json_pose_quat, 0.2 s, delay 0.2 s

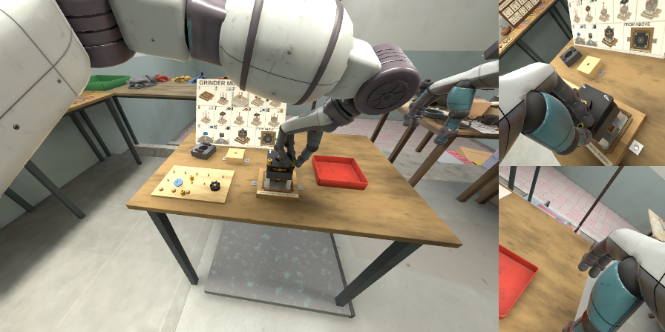R 727 -450 219, -1 0 -100, 100 -5 -1, 90, tips 22 3 153, 34 113 155, 9 113 154. L 659 -95 141, 0 0 -100, -52 -85 0, 2, tips 22 -47 153, 34 -68 155, 9 -71 154. Base. Head 4 38. Camera 265 6 419, 79 6 -61, 7 -100 0
{"right": {"position": [0.727, -0.450, 0.219], "rotation": [0.003, -0.725, -0.688, 0.003], "gripper": 0.090, "thumb": [0.022, 0.003, 0.153], "index": [0.034, 0.113, 0.155], "middle": [0.009, 0.113, 0.154]}, "left": {"position": [0.659, -0.095, 0.141], "rotation": [0.002, -0.963, 0.270, 0.001], "gripper": 0.002, "thumb": [0.022, -0.047, 0.153], "index": [0.034, -0.068, 0.155], "middle": [0.009, -0.071, 0.154]}, "base": [0.000, 0.000, 0.000], "head": [0.075, 0.661]}

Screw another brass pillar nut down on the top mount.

{"right": {"position": [0.727, -0.449, 0.219], "index": [0.034, 0.114, 0.155]}, "left": {"position": [0.656, -0.092, 0.141], "rotation": [-0.001, -0.766, 0.643, -0.001], "gripper": 0.000, "thumb": [0.022, -0.054, 0.151], "index": [0.033, -0.064, 0.154], "middle": [0.009, -0.066, 0.153]}}
